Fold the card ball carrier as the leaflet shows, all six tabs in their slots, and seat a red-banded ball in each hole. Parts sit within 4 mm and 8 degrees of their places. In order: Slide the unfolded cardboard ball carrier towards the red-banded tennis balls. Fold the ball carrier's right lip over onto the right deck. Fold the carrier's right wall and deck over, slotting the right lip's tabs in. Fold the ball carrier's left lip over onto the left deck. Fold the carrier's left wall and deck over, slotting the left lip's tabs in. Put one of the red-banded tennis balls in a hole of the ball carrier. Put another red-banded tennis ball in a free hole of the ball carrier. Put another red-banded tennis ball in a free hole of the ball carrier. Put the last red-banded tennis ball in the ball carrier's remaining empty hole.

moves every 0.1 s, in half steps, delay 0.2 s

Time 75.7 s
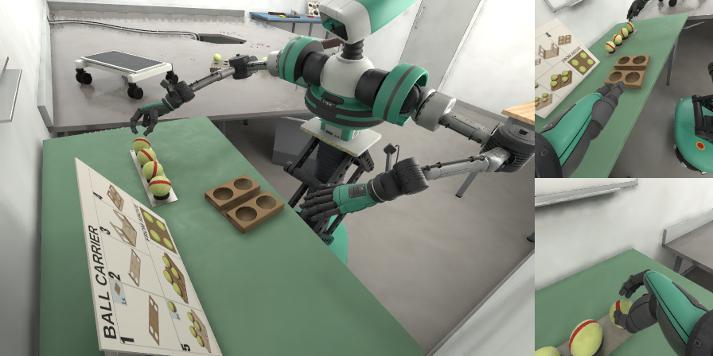C537 R398630478479570432404500529029t516529623i523571624m506574624r491540559l479540553e481588573 L564628384509595528599494487029t555396574i527356596m504347602r482355598l461377585e661575395

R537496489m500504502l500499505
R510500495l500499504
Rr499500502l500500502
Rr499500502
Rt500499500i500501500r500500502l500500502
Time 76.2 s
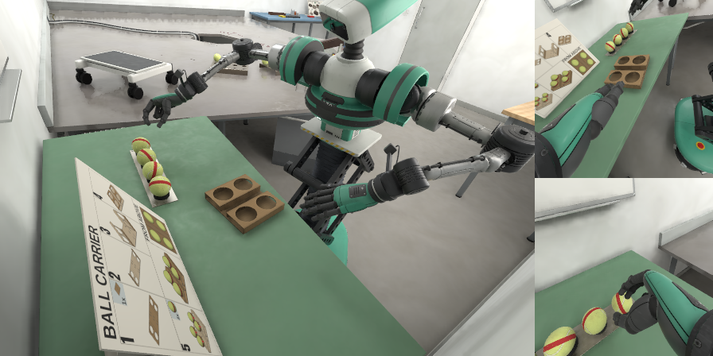C537 R409623479479570432404500529034t515523624i524572625m506572625r491540563l478539557e482576579 L564628384509595528599494487029t555396574i527356596m504347602r482355598l461377585e661575395

R493504509t500493500i500507500m500506500r500500502
R480510522t500488500i500512500m500512500
R472516530t500484500i500516500m500516500
R471516534t500483500i500517500m500517500
R473516534t500482500i500517500m500517500
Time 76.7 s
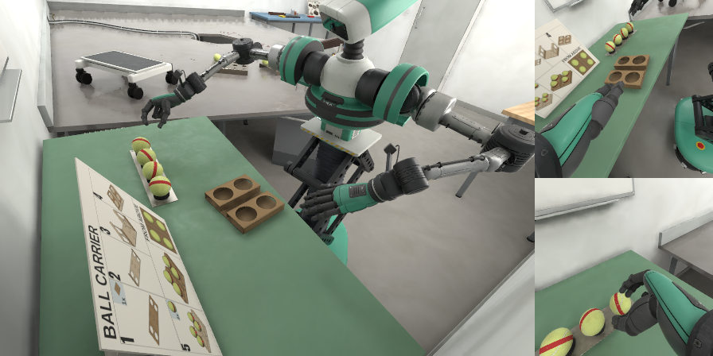C537 R407625481480571432404500528049t515515624i524579625m506579625r490540566l478539559e483575579 L564628384509596528599494487029t555396574i527356596m504347602r482355598l461377585e661575395

R472516532t500483499i500516499m500516500
R480510522
R491504509
R500500502
hold
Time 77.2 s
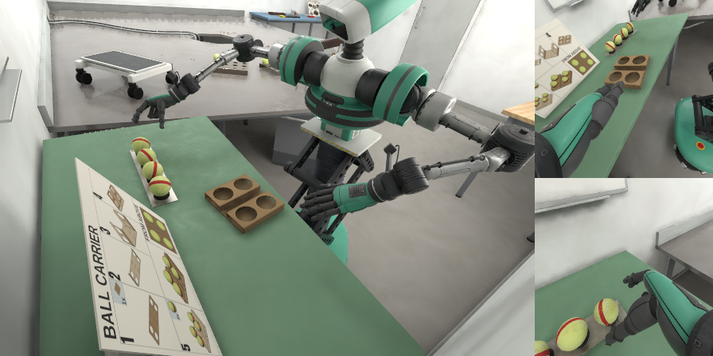C537 R400629489480571432404500528096t515488623i524606624m506606626r490540566l478539559e483573580 L564628384509596528599494487029t555396574i527356596m504347602r482355598l461377585e661575395

hold
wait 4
R500498498
hold
hold
R492526477t500505502i500499501m500499500
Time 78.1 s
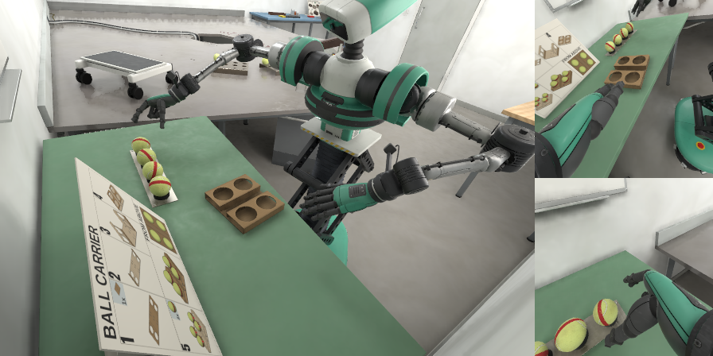C537 R400629489480571432404500528096t515488623i524606624m506606626r490540566l478539559e483573580 L564628384509596528599494487029t555396574i527356596m504347602r482355598l461377585e661575395

R484552453t500512502i500493502m500494500
R481568441t500516501i500488501m500489500
R483564441t500512500i500490500m500489500
R491546457t500509500i500493499m500489500
R496524474t500511500i500492499m500488500
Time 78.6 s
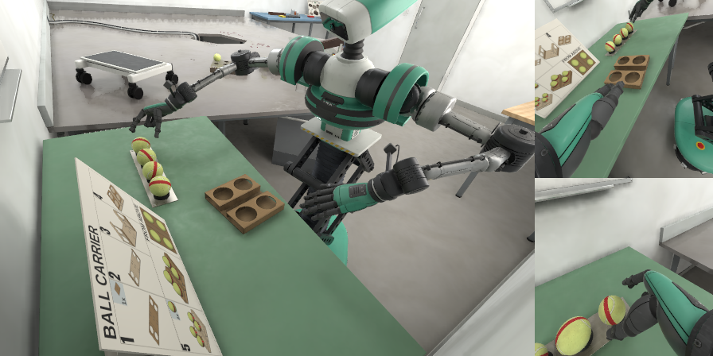C537 R397637481480570432404500528084t515499625i524598627m506600626r490540566l478539559e482590574 L564628384509596528599494487029t555396574i527356596m504347602r482355598l461377585e661575395

R499510490t500514500i500489500m500488500
Rt500511500i500489500
Rt500499500i500501500m500499500
Rt500505499i500499500m500497499r500500499l501500499
Rt501513499i499495500m500494499r500500497l501500497
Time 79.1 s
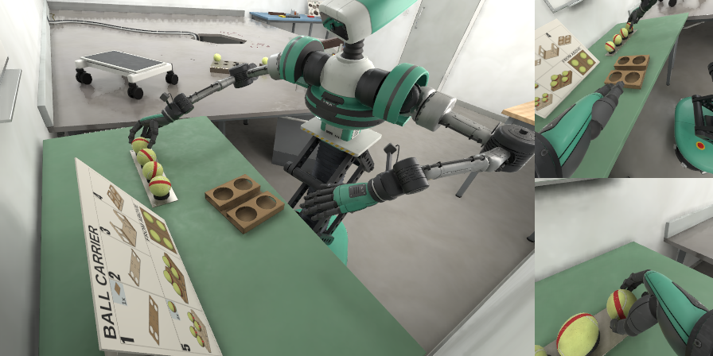C537 R396644475480570432404500529059t515511625i524584626m506587626r490540566l478539559e481599567 L564628384509596528599494487029t555396574i527356596m504347602r482355598l461377585e661575395

Rt501517498i499492500m500491499
R500492500m500491499r500500497l501500497
R500458504t500516497i500490499m500489498r500500497e493472511
R505418510t500517497m500489498r500500497l501501498
R522406528r500500497l500500498
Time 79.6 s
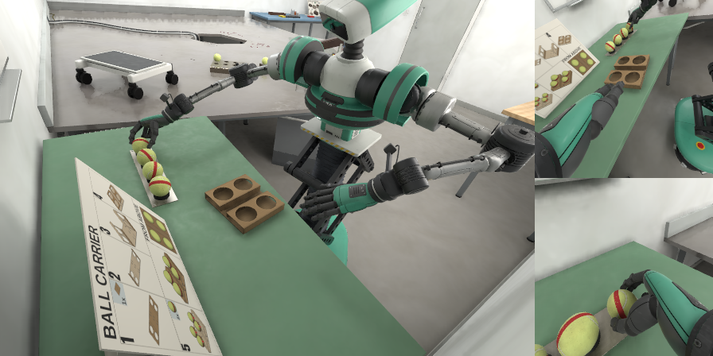C537 R396643474480570432404500528055t515514624i523583626m506586625r490540562l479539556e481597568 L564628384509596528599494487029t555396574i527356596m504347602r482355598l461377585e661575395

R543420539500500500500r500501497l500500498
R566450517
R583476482t502516498r500501498l500501498
R587494453
R581498438
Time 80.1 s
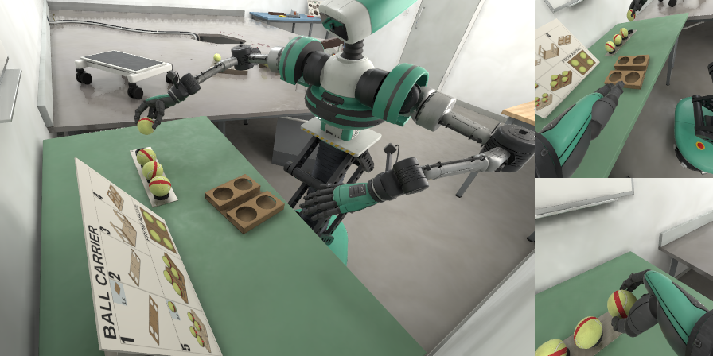C537 R404625480479570432404499529052t515516624i524581625m507584625r490540558l479540553e482580577 L564628384509596528599494487029t555396574i527356596m504347602r482355598l461377585e661575395

R577500430t501514498r500501499l500501499
R573500426502498498500e490578455
R570500422t501516497i499490499m499489498r499501499l500501499e490578443
R570498420e493576432
R568500421500500500500e494570424
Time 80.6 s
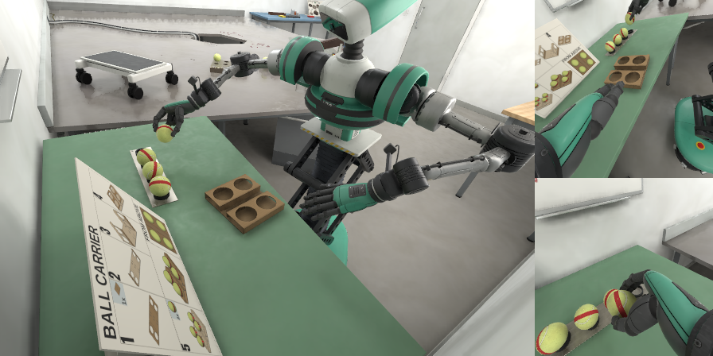C537 R427624462480571433404500529049t515517624i524580625m507583625r490542557l478541551e480595569 L564628384509596528599494487029t555396574i527356596m504347602r482355598l461377585e661575395

R568500421e498562418
R566500419e499556412
R566498419e503548409
R566500421e507540407
R566498421e511532407
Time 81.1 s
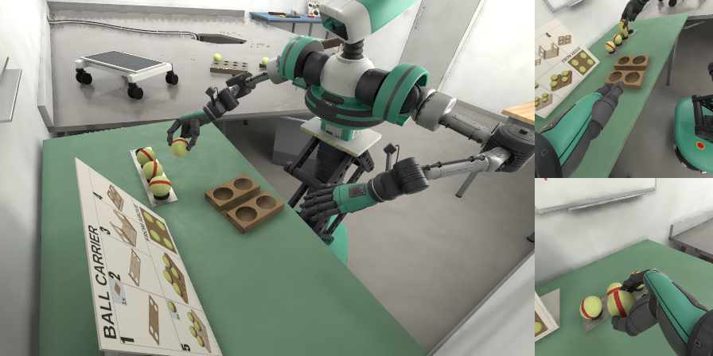C537 R443623443480571433404500529047t515517624i523578625m506581625r490542556l478542551e480608552 L564628384509596528599494487029t555396574i527356596m504347602r482355598l461377585e661575395

R566500421e515526407
R566500421e519520406
R566500421e523514408
R568498423502498500500e525508410
R570498424t500516497i500493499m500492499r500501500e529504411
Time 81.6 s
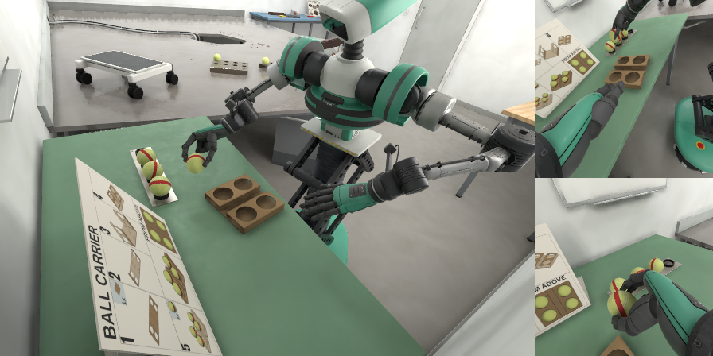C537 R460623422480571433404500529047t515518624i523578625m506581625r490542556l478542551e483617527 L564628384509596528599494487029t555396574i527356596m504347602r482355598l461377585e661575395

R573498426500500500500e533502413
R575500428e540498417
R577500432e542494423
R582498444500500500500e545494432
R585506461e544500446
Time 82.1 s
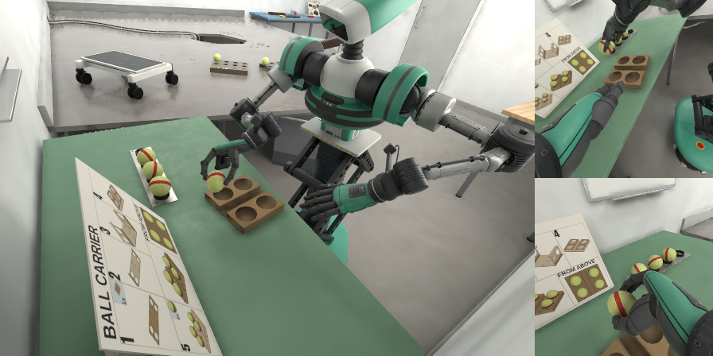C537 R481623400480571433404500529046t515518624i523578625m506581625r490543556l478542551e494617500 L564628384509596528599494487029t555396574i527356596m504347602r482355598l461377585e661575395

R572532496e533516485
R552558528e518530521
R526546530
hold
hold
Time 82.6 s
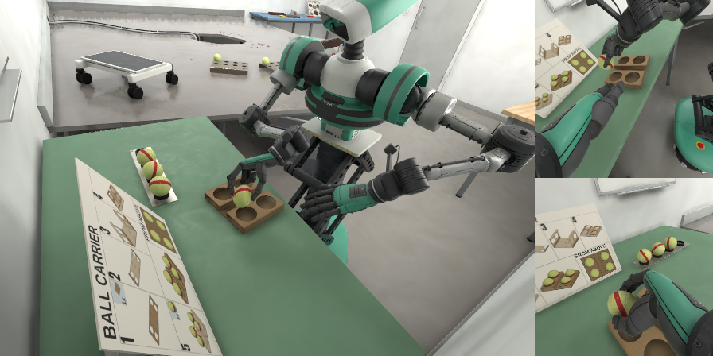C537 R498630396479572433404500529046t515518624i523578625m506581625r490543556l478542551e500620496 L564628384509596528599494487029t555396574i527356596m504347602r482355598l461377585e661575395

hold
R502520498
R502540498
R502548498
R502544498
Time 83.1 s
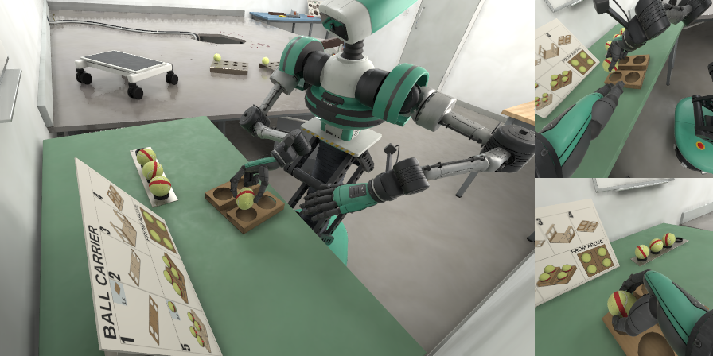C537 R500635397480572433404500529046t515518624i523578625m506581625r490543556l478542551e502623498 L564628384509596528599494487029t555396574i527356596m504347602r482355598l461377585e661575395

R502536498
R502526500
R500512500
hold
hold
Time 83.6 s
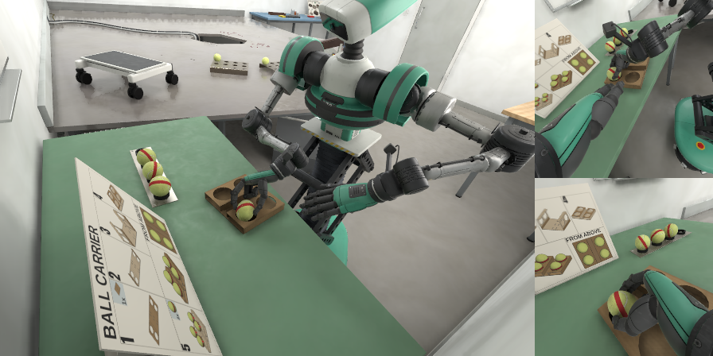C537 R500644397480572433404500529046t515518624i523578625m506580625r490543556l478542551e504625499 L564628384509596528599494487029t555396574i527356596m504347602r482355598l461377585e661575395

Rt501512498i500495499m499494499
R500498502t500504500i500498500m500498500
R500496502t500499500i500501500m500501500
R500496502t500499500i500502500m500501500
R500494502t500499500i500502500m500502500
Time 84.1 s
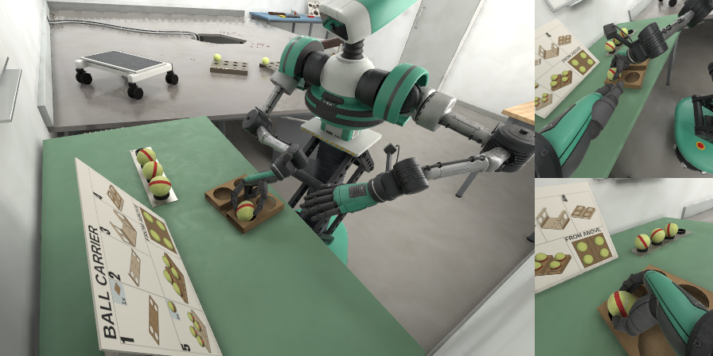C537 R500644397480572433404500529047t514517624i524578625m506581625r490543556l478542551e503625499 L564628384509596528599494487029t555396574i527356596m504347602r482355598l461377585e661575395

R503486508t500498500i500502500m500502500
R508458523t500493500i500505500m500505500r500499501l500499501e484492505
R509432541t501487500i500510500m500511500r500499504
R494426555t501484500i500515500m500514500l501498505
R471436562t501483500i500517500m500516500r500499507l501499504
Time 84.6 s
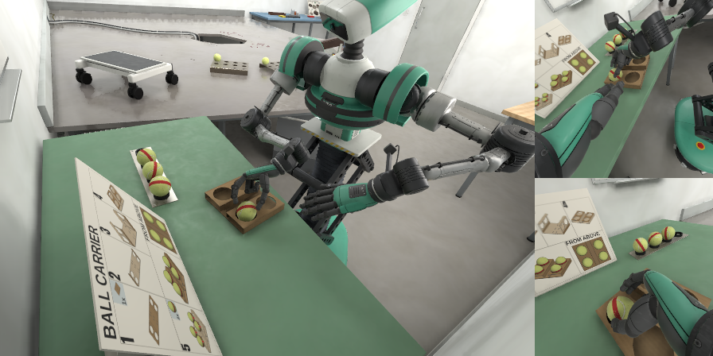C537 R501638400480571433404500529059t514511624i524583625m506586625r490542557l478541551e502625500 L564628384509595528599494487029t555396574i527356596m504347602r482355598l461377585e661575395

R446448560t500485499i500515499m500512500e456490548
R430458558r500499504l501499503e452486556
R422470554r500500502e455484564
R420480556l500499502e461486571
R420488558r500500501l500500502e466486579
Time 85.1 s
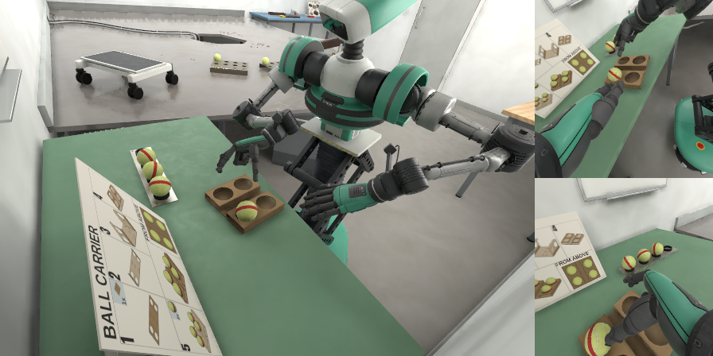C537 R487623417480572433404500529096t515488623i524606624m506606625r490540565l479539557e490621514 L564628384509596528599494487029t555396574i527356596m504347602r482355598l461377585e661575395

R420494560e470484583
R418498560e475480586
R418500560498500500500e479476588
R420500558e483470586
R418502558e486466581
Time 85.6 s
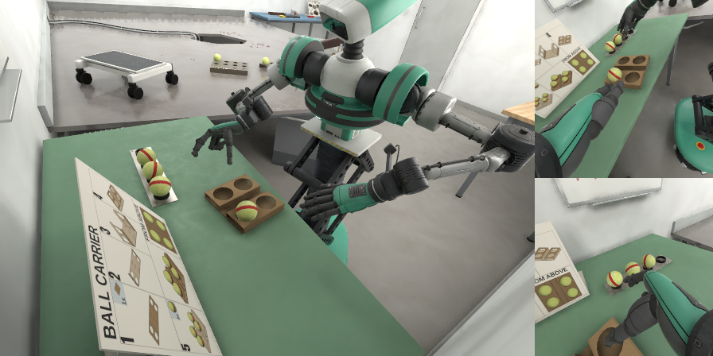C537 R468622431480571433404500528096t515488623i524606624m506606625r490540566l479539559e484618532 L564628384509596528599494487029t555396574i527356596m504347602r482355598l461377585e661575395

R418502558e490460579
R418504558e494458577
R418502558e495454571
R416506557e499454564
R416508557498502502500e500454556
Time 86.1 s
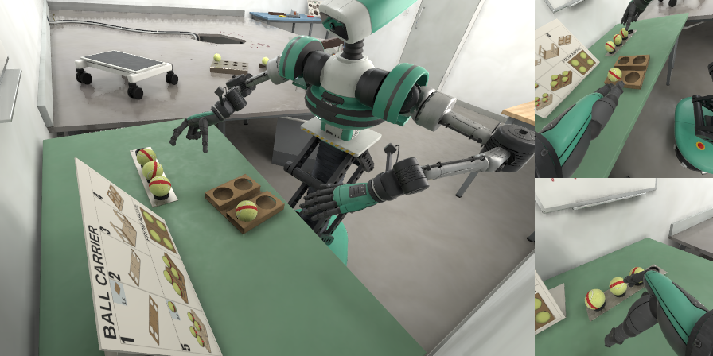C537 R444623448480571432404500528096t515488623i524606624m506606625r490540566l479539559e480606557 L564628384509596528599494487029t555396574i527356596m504347602r482355598l461377585e661575395

R416510555e502454550
R418512554
R416510553
R416516553
R421516548
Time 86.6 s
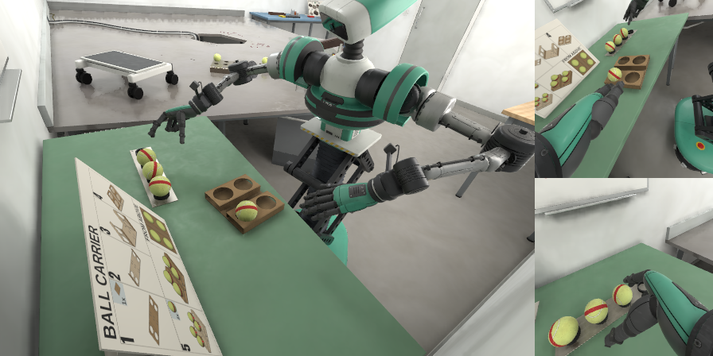C537 R422626462480571432404500529096t515488623i524606624m506606625r490540566l479539559e481594569 L564628384509596528599494487029t555396574i527356596m504347602r482355598l461377585e661575395

R452510530
R483502511
hold
hold
hold
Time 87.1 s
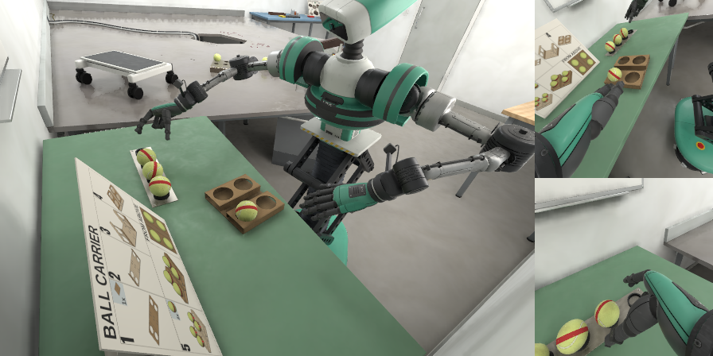C537 R411628469480571432404500529096t515488623i524606624m506606625r490540566l479539559e481592572 L564628384509596528599494487029t555396574i527356596m504347602r482355598l461377585e661575395

hold
R494528476t500510501i500495501m500495500
R486554455t500516501i500489501m500489500
R484566443t500515501i500488501m500488500
R486562447500500500500t500512500i500488500m500488500e498552442
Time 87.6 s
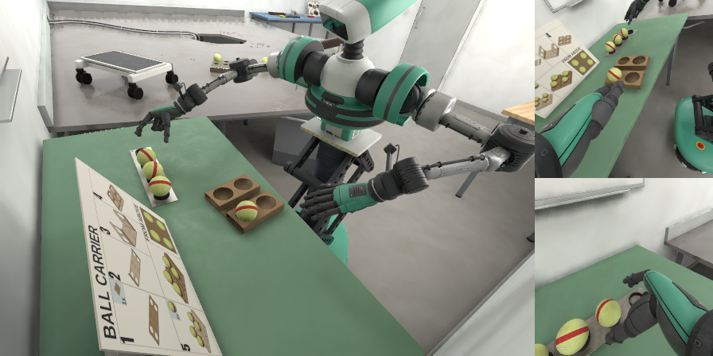C537 R410632466480571432404500529093t515494624i524602625m506603625r490540566l479539559e481594570 L564628384509596528599494487029t555396574i527356596m504347602r482355598l461377585e661575395

R491546461t500513500i500489500m500488500
R496524478t500514500i500489500m500488500
R499508490t500507500i500489500m500488500
Rt500501500i500501500m500499500
Rt500508499i500499499m500497499r500500499l500501499
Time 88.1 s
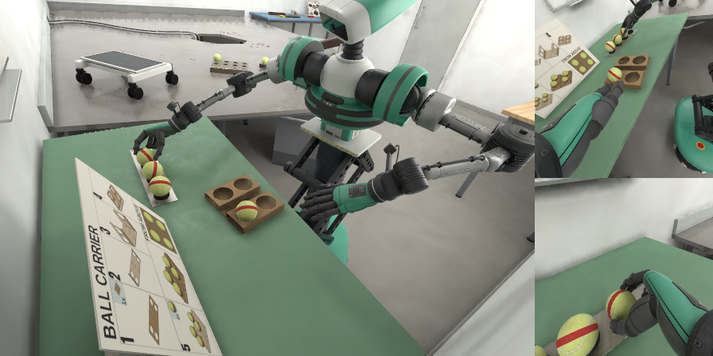C537 R407643456479570432404500529059t515511625i524584626m506586626r490540566l479539559e480606557 L564628384509596528599494487029t555396574i527356596m504347602r482355598l461377585e661575395

Rt501515499i499496500m500495499r500500497l501501498
Rt501518498i499492500m500492499l501500497
Rm500491499r500500497l501500497
Rt500517497i500491499m500489498r500500497
Rt500516498i500491499r500500497l500500498
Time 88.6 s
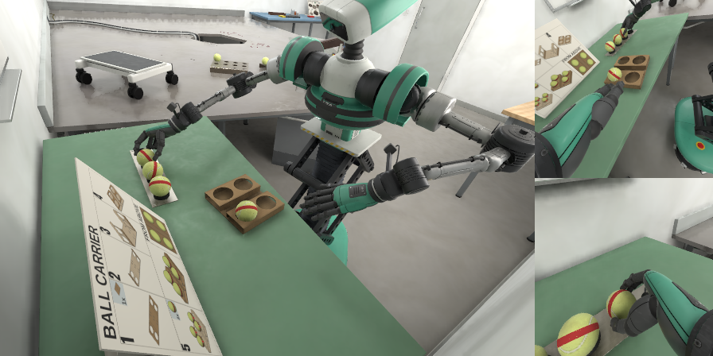C537 R407643455479571432404500529055t516514624i523583626m506585625r490540563l479539556e480607557 L564628384509596528599494487029t555396574i527356596m504347602r482355598l461377585e661575395

Rr500500497l500500498
Rt501516498l500501498
R500476504m499491499r500501497l500501498
R503434508
R515408519
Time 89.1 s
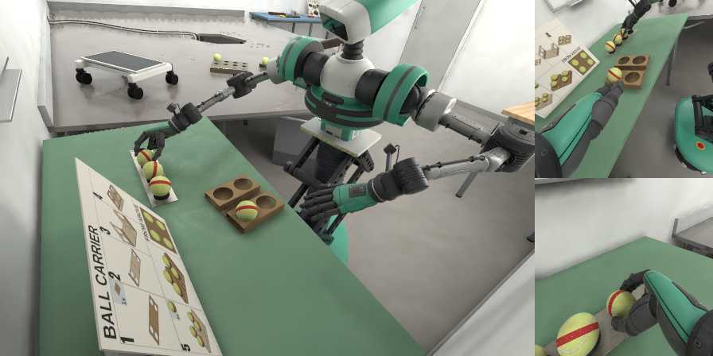C537 R407644455480571432404500529051t515516624i524580625m507583625r490540559l479540553e480607557 L564628384509596528599494487029t555396574i527356596m504347602r482355598l461377585e661575395

R537408537t501517497i499491499m500489498r500501498l500501499
R560434527
R580466492e501480518
R589490457502500498500t501517497r499502499
R587498435
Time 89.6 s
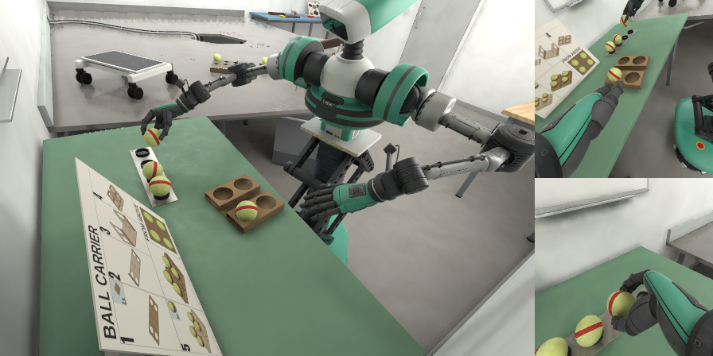C537 R416624461479570432404499529048t515517624i523579625m506581625r490542556l478541551e480597566 L564628384509596528599494487029t555396574i527356596m504347602r482355598l461377585e661575395

R583500425
R580498424502498500500e498548426
R578498424e498542420
R576498422e504540415
R576500422e509536411
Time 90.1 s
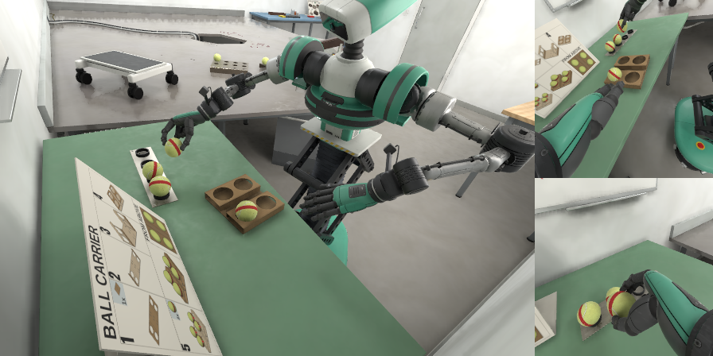C537 R439623443480572433404500529047t515518624i523578625m507580625r490543556l478541551e479607554 L564628384509596528599494487029t555396574i527356596m504347602r482355598l461377585e661575395

R578498422502500500500e513530409
R578500424e515524409
R581498426e519520410
R583498433e524516416
R590500443502500498500e528514422
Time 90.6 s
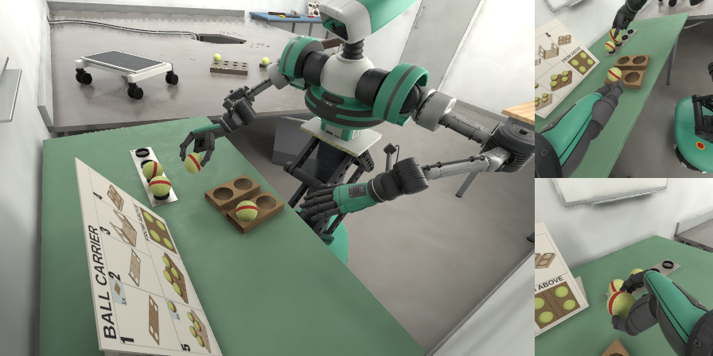C537 R461623421480572434404499529046t515518624i523578625m507580625r490543556l478541551e483617525 L564628384509596528599494487029t555396574i527356596m504347602r482355598l461377585e661575395

R584518469
R565550511
R541556531500498500500
R518532523
hold
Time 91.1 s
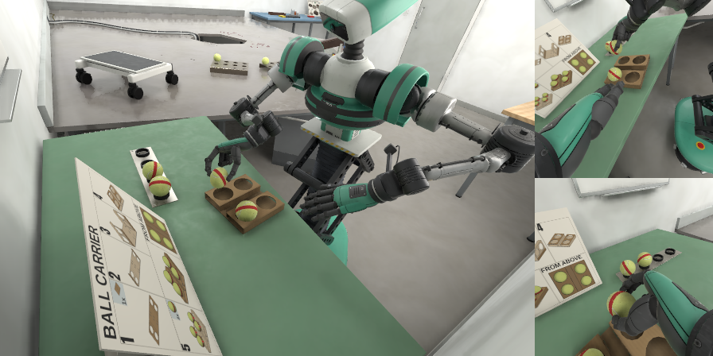C537 R480631417480573434404500529046t515518624i523578625m507580625r490543556l478541551e489622518 L564628384509595528599494487029t555396574i527356596m504347602r482355598l461377585e661575395

hold
hold
R500518500
R500538502e505504510
R500550502500502500500e505506512
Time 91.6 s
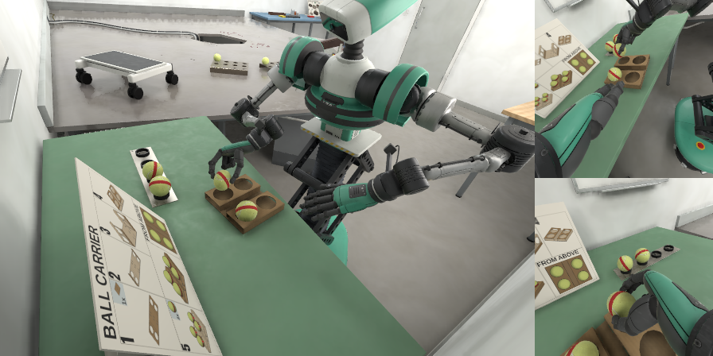C537 R480633417481573434404500528046t515518624i523578625m507580625r490543556l478541551e490623520 L564628384509596528599494487029t555396574i527356596m504347602r482355598l461377585e661575395

R500546502
R500536502
R500524502
R500512502
hold
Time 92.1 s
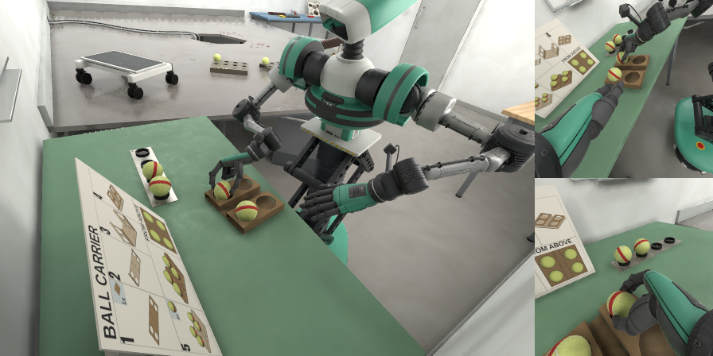C537 R480644418480573434404500529046t515518624i523578625m507580625r490543556l478541551e491625522 L564628384509595528599494487029t555396574i527356596m504347602r482355598l461377585e661575395

hold
R500498500t500512498i500495499m499494499
R500496500t500504500i500498500m500498500
Rt500499500i500501500m500501500
R500494502t500499500i500501500m500501500
R502492504t500499500i500502500m500502500
R503486508t500499500i500502500m500502500
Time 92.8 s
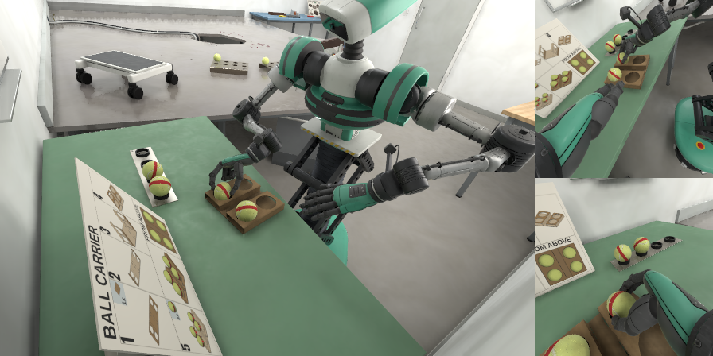C537 R480644418480573434404500529049t515516624i523579625m506582625r490543556l478541551e491625522 L564628384509596528599494487029t555396574i527356596m504347602r482355598l461377585e661575395

R508462523t501494500i500505500m500505500r500499501l500499501
R509434539t501486500i500510500m500511500l500499504
R494424547t500483500i500515500m500514500r500498506l500499503e474480524
R469426544t500483500i500517500m500516500r500499504l501499506e468472529
R445438540t500486498i500515499m500513500r500499507e469470539
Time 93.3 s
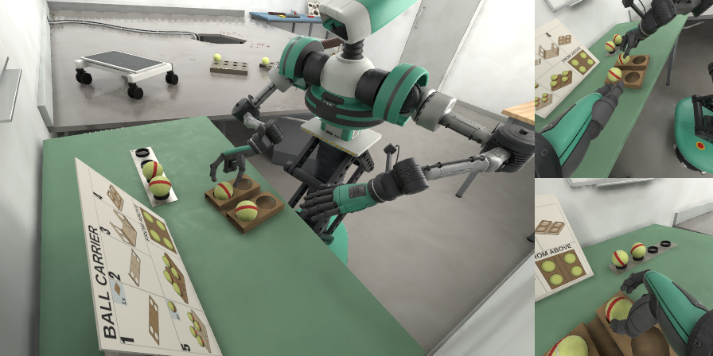C537 R482636423480573434404500529063t515509625i523585625m506588625r490542557l478541553e490624525 L564628384509595528599494487029t555396574i527356596m504347602r482355598l461377585e661575395

R429452538498500500500l501499504e472470548
R419472538t500496499r500499503e475470560
R413488541r500500502e479470566
R411498541498500502500r500500501e485470567
R411502539e489470563
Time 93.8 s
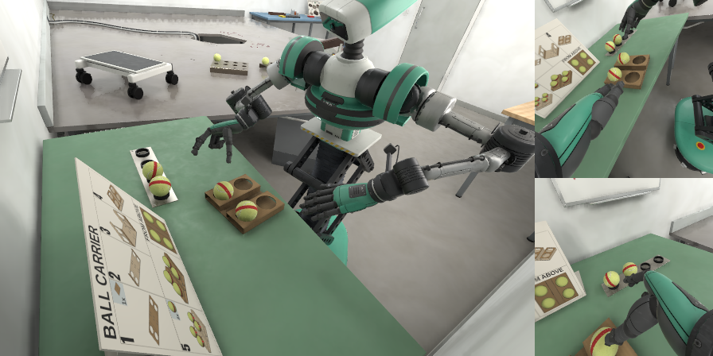C537 R465622434480572434404500529096t515488623i523606624m507607625r490540565l479539560e481615540 L564628384509595528599494487029t555396574i527356596m504347602r482355598l461377585e661575395

R409506537498500500500e492470557
R408510535498500500500e494470549
R408514533498502500500e495474540
R410518531e496478532
R410522529498500502500e500482524
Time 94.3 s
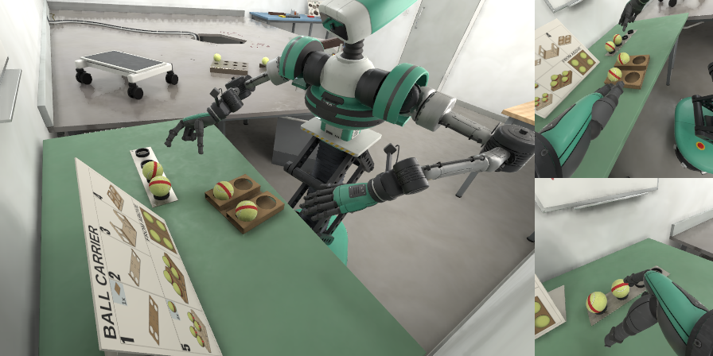C537 R443623443480571433404500528096t515488623i523606624m506607625r490540566l479539560e480608552 L564628384509596528599494487029t555396574i527356596m504347602r482355598l461377585e661575395

R418524524498500502500e499488516
R447516516
hold
hold
R502500500
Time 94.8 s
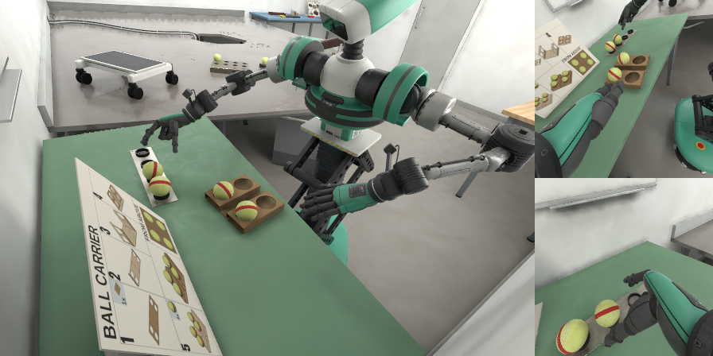C537 R422629450480570432404500529096t515488623i523606624m506607625r490540566l479539560e479604557 L564628384509596528599494487029t555396574i527356596m504347602r482355598l461377585e661575395

R500504496t500502501i500497501m500497500
R494526476t500508501i500492501m500491500
R490550455t500511501i500489501m500488500
R490564445t500512500i500488500m500488500
R490562447t500512500i500489500m500488500
